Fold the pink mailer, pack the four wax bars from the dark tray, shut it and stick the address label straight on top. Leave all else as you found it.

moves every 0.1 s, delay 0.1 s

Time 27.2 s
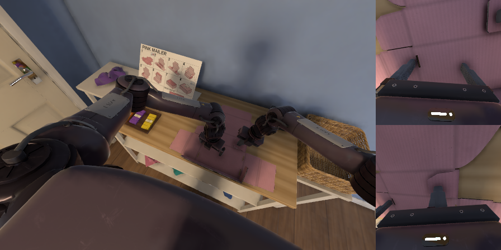C556 R570672332478597510588525460000e602573260 L532674328509599511578500437109e459574326

R502473500500498499540
R504469499501488497540e507479501
R505473497502476495540e503476506
R506480496503468493540e501477505
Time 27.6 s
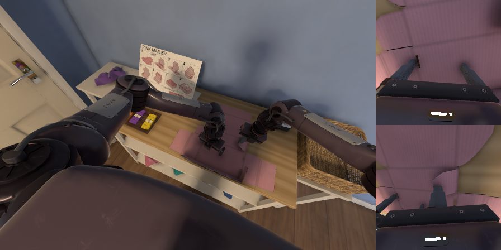C556 R570661332480597509593522472008e605565260 L532674328509599511578500437109e459574326

R507485496503463492540e498479506
R507486496503461492540e497481507
R507487496503461492540e497480506
R508492495502461493540
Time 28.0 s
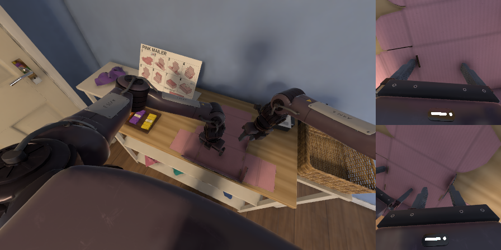C556 R573654330487599505596511527065e605556262 L532673328509599511578500437109e459574326

R510497494501461494536
R511500493500461494500
R512503493500462494500
R509513494500470495500
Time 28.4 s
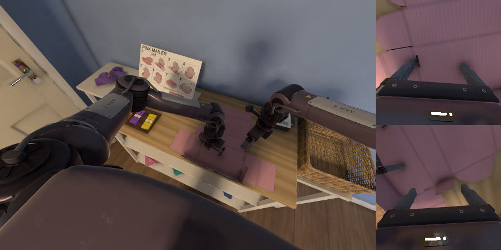C556 R578652327496600501564502577109e604551264 L532674328509599511578500437109e459574326

R506524495500480497500e493503506
R503526497500490498500e493509506
R501521499500497499500e494510504
R500512499e497509503
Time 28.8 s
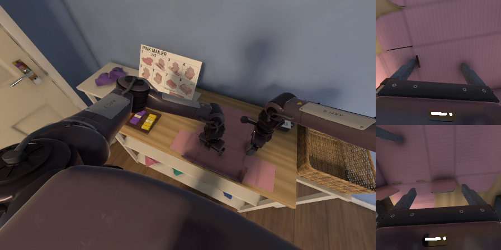C556 R580662325500600500542500591109e601554266 L532674328509599511578500437109e459574326

Re499502501
R501501500
hold
R499500499
